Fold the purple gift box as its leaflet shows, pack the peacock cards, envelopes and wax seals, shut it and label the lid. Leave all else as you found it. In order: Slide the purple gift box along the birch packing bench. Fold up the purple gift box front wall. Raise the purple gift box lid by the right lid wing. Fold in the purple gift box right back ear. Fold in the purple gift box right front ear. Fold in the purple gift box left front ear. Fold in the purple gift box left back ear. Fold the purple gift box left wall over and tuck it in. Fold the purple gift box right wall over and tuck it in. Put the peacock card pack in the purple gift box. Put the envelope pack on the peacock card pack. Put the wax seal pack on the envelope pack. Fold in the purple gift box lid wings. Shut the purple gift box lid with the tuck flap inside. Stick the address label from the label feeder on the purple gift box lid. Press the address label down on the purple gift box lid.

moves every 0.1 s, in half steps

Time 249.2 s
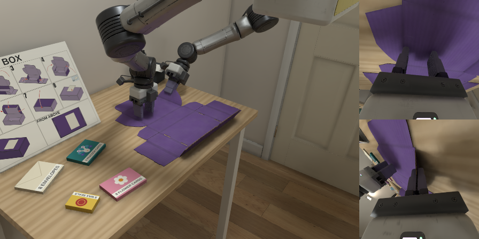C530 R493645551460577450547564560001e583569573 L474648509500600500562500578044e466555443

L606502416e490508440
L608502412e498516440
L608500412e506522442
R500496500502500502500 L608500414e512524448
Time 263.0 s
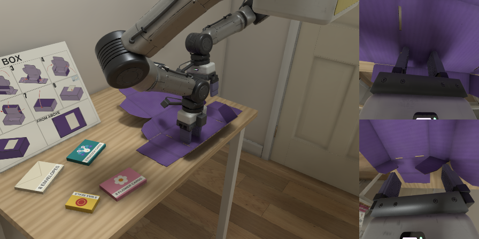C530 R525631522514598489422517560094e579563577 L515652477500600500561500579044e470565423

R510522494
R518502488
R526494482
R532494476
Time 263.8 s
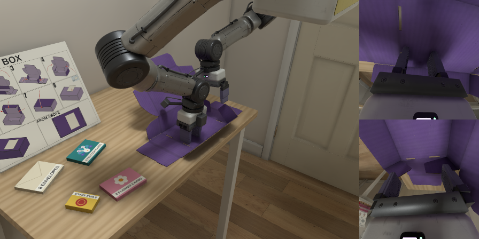C530 R535633514515598489422519560094e584566576 L515652477500600500561500579044e470565423

R528512480
R520514484500500498491
R512514490504500502500
R508518494504500506477
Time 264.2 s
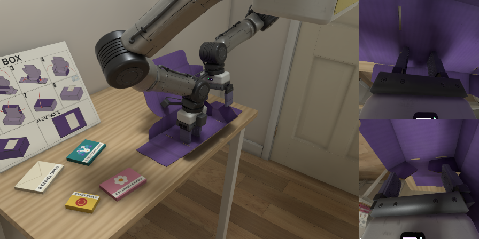C530 R538635512513599490422516561094e585568575 L515652477500600500562500579044e470565422

R502516498502500506500
R498516504502500504463
R494518506506500508500
R494520508510500512468 L500506498500500500540
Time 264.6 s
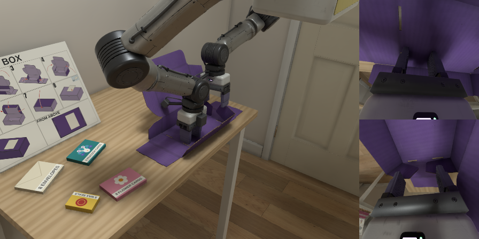C530 R537636513508599493422511561067e586568575 L515652477500600500562500579044e470565423

R496520506512500514500 L492492490502500498500
R498520504512500512500 L480476476504498496500
L458470454506498494500
R500514498502498504500 L440478438508500494500e464450422
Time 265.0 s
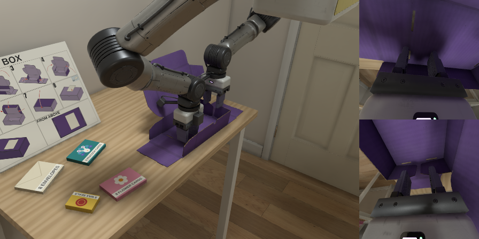C530 R536637514501600499421501562043e586569574 L511648472502600503561497579044e467560415

L432486424508500494500e468444412
L432488416506500496500e476444410
L440490412e484446416
L452494416
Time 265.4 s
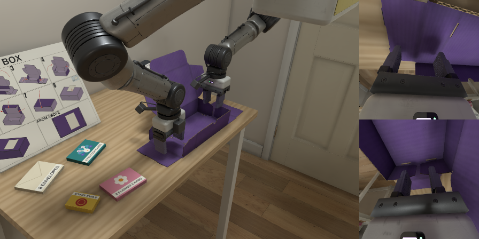C530 R536637514500600500421500561043e587569574 L497645455505600507561491579079e461549397

L470498430
L488500444
L510500446
L526500440
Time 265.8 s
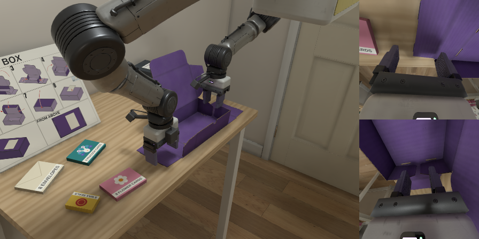C530 R535637514500600500421500561043e586569574 L493644442505600507561491579084e462544385

L552502436
L572500446e522510468
L568500480
L546500516
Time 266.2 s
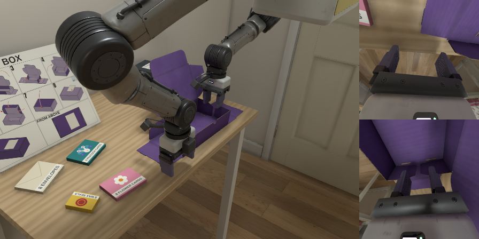C530 R535637514500600500421500561043e586569574 L506644432505600507561491579084e467546379

L522500522
hold
hold
hold
hold
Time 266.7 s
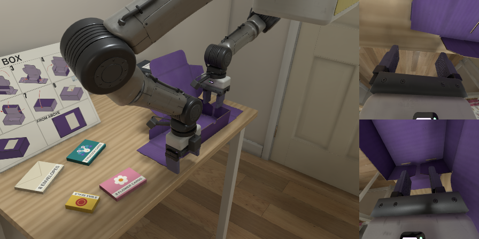C530 R535637514500600500421500561043e586569574 L509644435505600507561491579084e467548381

L502502498
hold
hold
L500500498
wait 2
R502512502500500498494
R500514502
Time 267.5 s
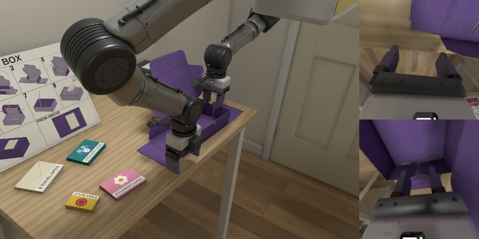C530 R535637514500600500421500561043e586569574 L509645435505600507561491579084e467548381

hold
hold
R500512502 L500500498
hold
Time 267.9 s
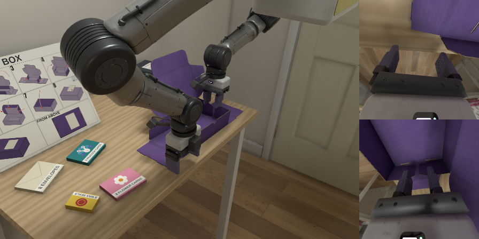C530 R535638514500600500421500561037e586569574 L509645435505600507561492579084e467548381

hold
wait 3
L486500516
L470500532
L468500536
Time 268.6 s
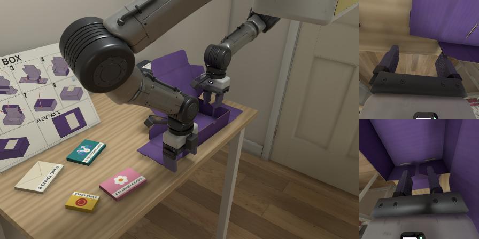C530 R535638514499600500421499561037e586569574 L506645438505600507561491579084e466548383

L476500530
L482500530
L484500532
L488500532e488502530
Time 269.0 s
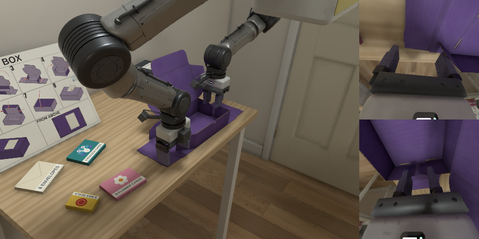C530 R535638514499600500421499561036e586569574 L501645445505600507561491579084e464548388

L492500536
L500500538
L510500536
L518502534
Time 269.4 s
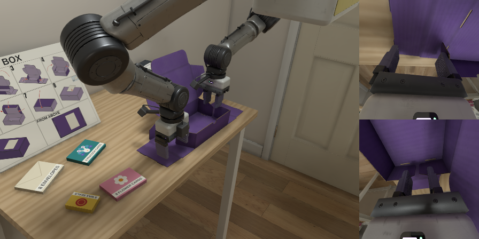C530 R535638514499600500421499561037e586569574 L501645453505600507561492579084e463550394

L524504532
L526506530
L526508528
L524510528
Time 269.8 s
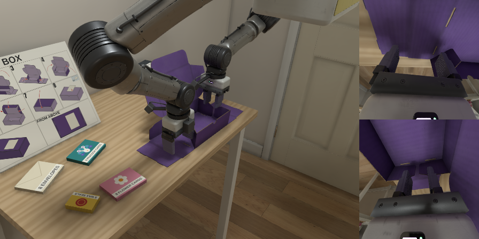C530 R535638514499600500421499561037e586569574 L506646460505600507561492579084e464555401

L524512526e506518532
L528514522
L532514518
L524510510
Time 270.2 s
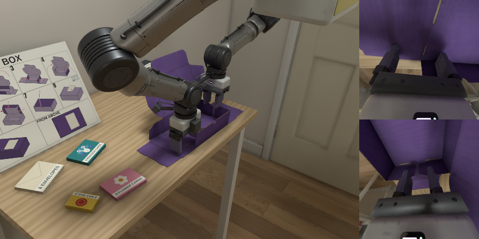C530 R535638514499600500421499561037e586569574 L511648465505600507561492579084e466559407

L504502500
L472492480
L444486464
L420484452504500504500e474446446
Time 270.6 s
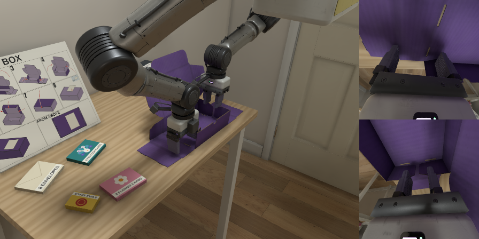C530 R535638514499600500421499561037e586569574 L507647462505600507561492579084e465556403

L408486452508500508500
L396488470516500518500
L398492490520500526500
L420496496514500520500
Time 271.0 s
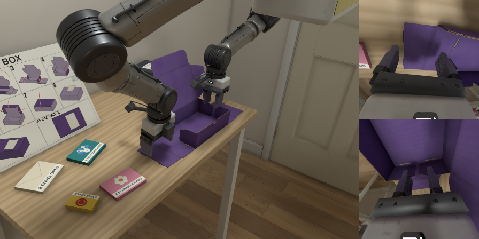C530 R535638514499600500421499561037e586569574 L486645455493598517562491578084e462547391

L438500496
L434500508502500502500e484478510
L426500526e478480528
L436500552e480492548
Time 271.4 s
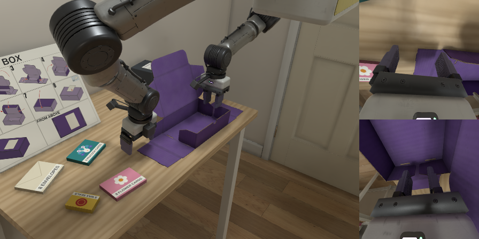C530 R535638514499600500421499561037e586569574 L471645457489597520562491578084e460543391

L460500564e484502556
L496500546
L526500514
L542500490
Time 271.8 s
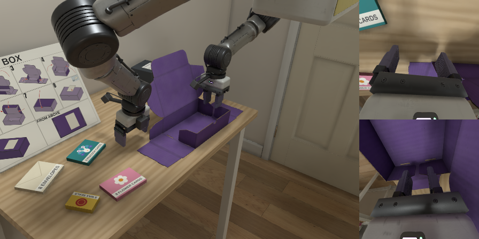C530 R535638514500600500421499561037e586569574 L468645466490597520562491578084e458544399

L540500482
L540500482
L542502484
L542502490
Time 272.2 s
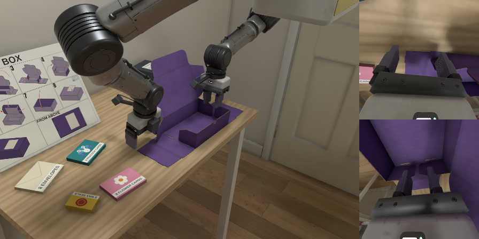C530 R535638514500600500421499561037e586569574 L477645463489597520562491578084e460546396

L542500496
L542500504e506514508
L540500510e506514516
L536502520e506516522
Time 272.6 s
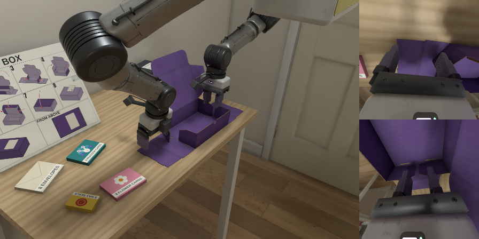C530 R535638514500600500421500561037e586569574 L485645464489597520562491578084e462549397

L530502526
L526504530
L526508532
L530512536
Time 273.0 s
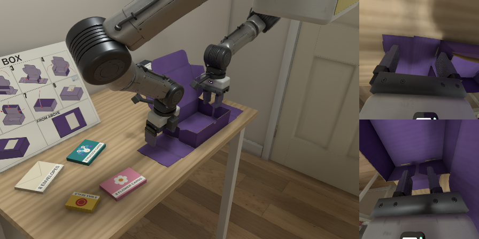C530 R535638514499600500421499561036e586569574 L491645469489597520562491578084e463553402

L528516534
L520516536
L514514538e506516542
L506508526
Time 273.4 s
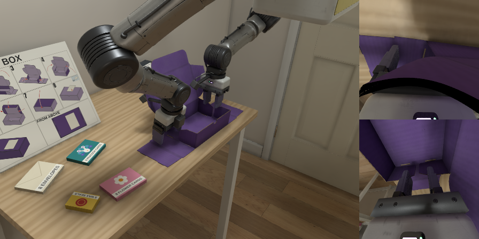C530 R535638514499600500421500561037e586569574 L495649477489597520562491578084e465558410

L500502504
L492496470
L482490444
L470488424496500496500
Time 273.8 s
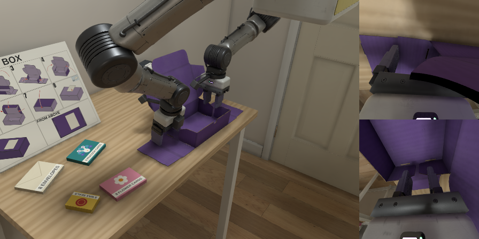C530 R535638514499600500421500561036e586569574 L494648473489597520562491578084e465556405

L466488418492500492494e480454440
L470490428490500492500e482456456
L478492442488500492500
L486492452486500494500
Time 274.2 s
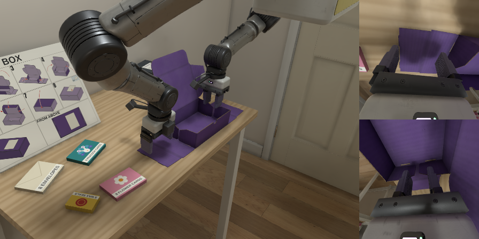C530 R535638514499600500421500561036e586569574 L487645458495599513562493578082e461548395

L488492456484500496494
L488496460484500496494
L486500460486498496494
L482506460488498498494
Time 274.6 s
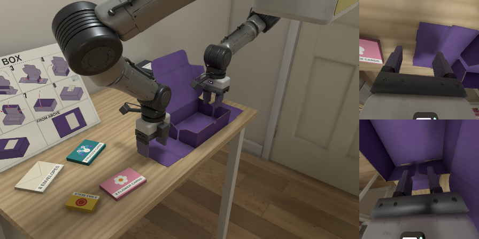C530 R535638514499600500421500561036e586569574 L485644449498600502561500579070e460544392

L480514458490500498494
L478524460496500498494e498492490
L478528466498500500494
L486518480500500500494
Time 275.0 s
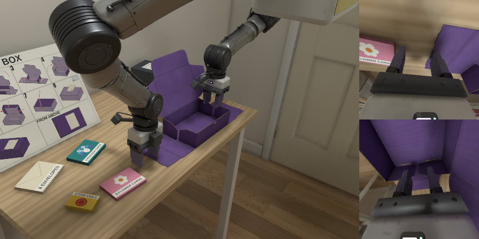C530 R535638514499600500421500561036e586569574 L480649441499600498561502579058e460543390

L496506494500500500494
L500500500500500500494
L500500500500500500494
L500500498500500500494
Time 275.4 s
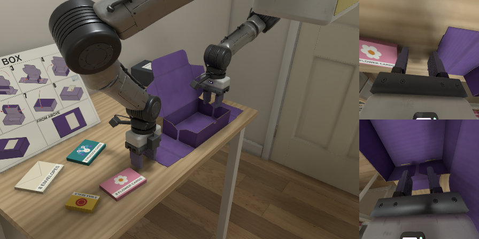C530 R535638514499600500421500561036e586569574 L479649440499600498561502579046e460543389

L502500500500500500494
L502500500500500500494
L502500500500500500494
L500500498500500500494
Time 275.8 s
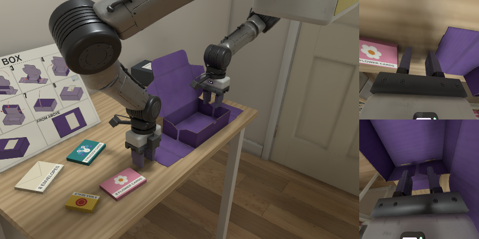C530 R535638514499600500421500561036e586569574 L479649440499600498561502579034e460543389

L500500498500500500494
L500500500500500500493
hold
L502500500
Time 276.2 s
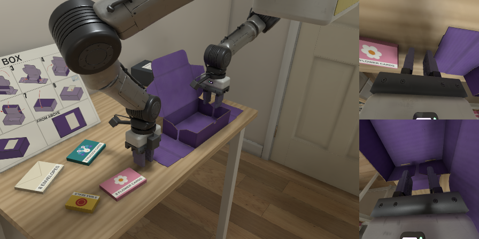C530 R535638514499600500421500561036e586569574 L479649440499600498561502579023e460543389

L502504500
L506516502
L510522506
L512516510
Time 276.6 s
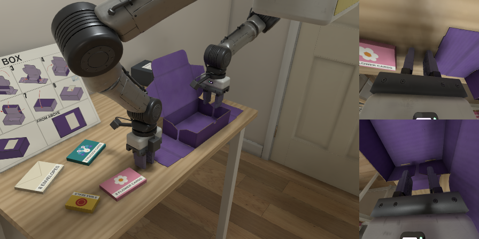C530 R535638514499600500421500561037e586569574 L480652440499600498561502579023e461545391

L512504514
L514504516
L514504516
L510500510504500496500
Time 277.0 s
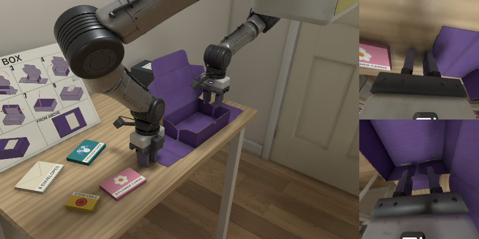C530 R535638514500600500421500561036e586569574 L482652443498600498561503579022e461546392

L508494508512500492500
L508486508520500484500
L510480510528500476500
L512474514534500472500
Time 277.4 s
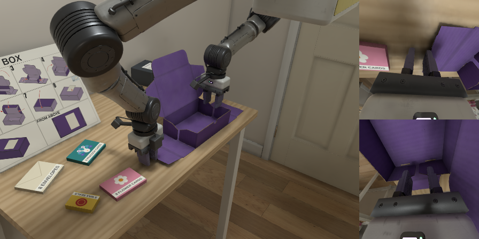C530 R535638514500600500421500561036e586569574 L483650443509599510561487578022e461543388

L516474520538500470500e490468484
L524480528536500472500
L526486536532500476500e490490514
L528492538526500482500e494500516
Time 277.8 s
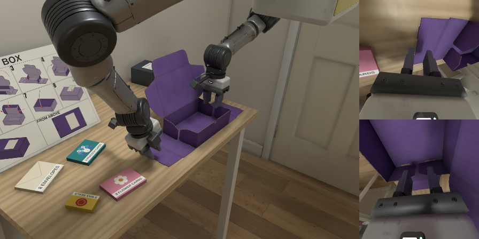C530 R535638514500600500421500561036e586569574 L486645448527590534555457571023e459538386

L522494528516500488500e500508510
L520496524e508516498
L522490524496500502500
L520474520484500512500
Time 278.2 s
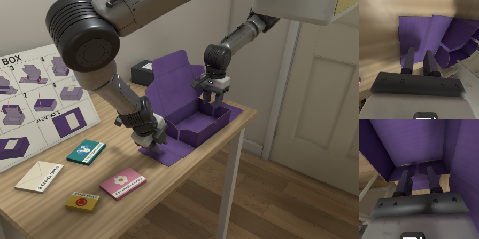C530 R535638514500600500421500561036e586569574 L491644454531587539553450569023e461541386

L518458518474500520500
L518450524470500524500
L520452530474500524514
L524466530482498516500
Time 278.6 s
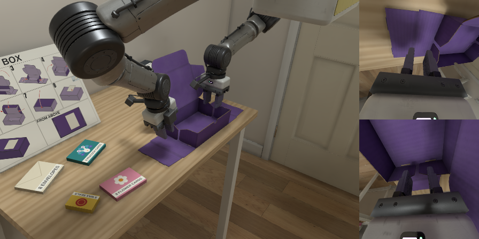C530 R535638514500600500421500561036e586569574 L495634460516596521559473576023e462544387

L526482530490498506528
R502510500 L528498532502500496500
L528506532512502490520
L528512532516500488500e504514514
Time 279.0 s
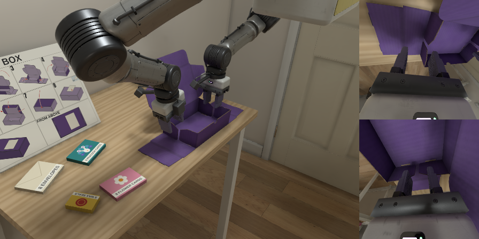C530 R535638514500600500421500561036e586569574 L500633466517596521559473576053e462548392

L526514534518500486500
L526518532518500486500
L524518528514500490500
L524518528508500494500
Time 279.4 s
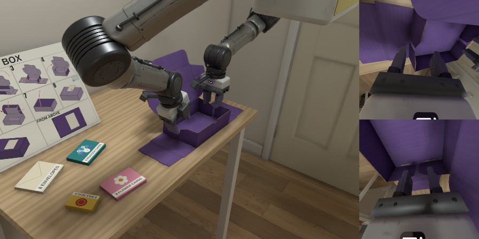C530 R535638514500600500421500561036e586569574 L506636473525591532556459572055e464552396

L520520522498500496500
L516524508482500496500
L510528494468502496494
L506526490462504496500
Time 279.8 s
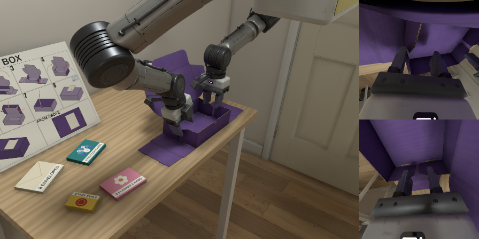C530 R535638514500600500421500561036e586569574 L509641476528593522555465576055e464555404

L504524490458506496485
L502522488456506498500
L500518488460508500487e498502568
L498516488468508506500
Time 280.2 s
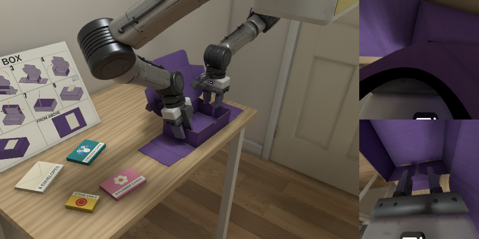C530 R535638514500600500421500561036e586569574 L510646474530595492558488581031e463556417

L494510492478508512489
L494504492488504508500
L492498492496502504490
L494496490
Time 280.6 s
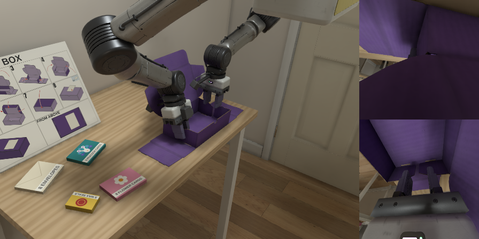C530 R535638514500600500421500561036e586569574 L508647472525595481561500579013e463556422

L496494492500500500487
L496496494
L500496498
L500496498
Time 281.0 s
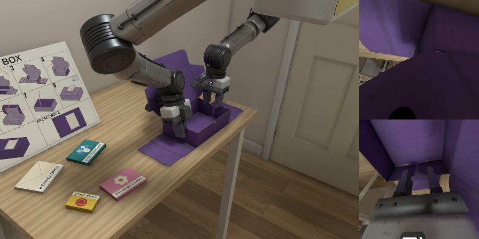C530 R535638514500600500421500561036e586569574 L507646471524595481561501579001e463556422

hold
hold
L500498496502500498522
hold
hold
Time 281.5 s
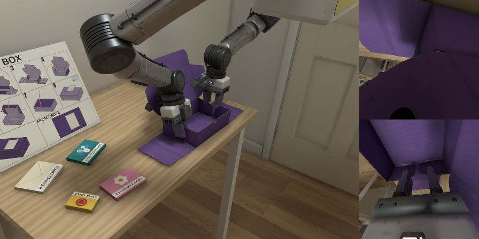C530 R535638514500600500421500561036e586569574 L507646471524595480561501579004e463556421

hold
hold
hold
L502500500
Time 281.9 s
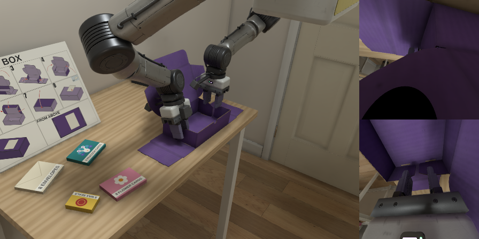C530 R535638514500600500421500561036e586569574 L507645471525595481561500579023e463555421

L502486500504500506500
L502464502510500514500
L502450502516500518500
L500444500518500520500
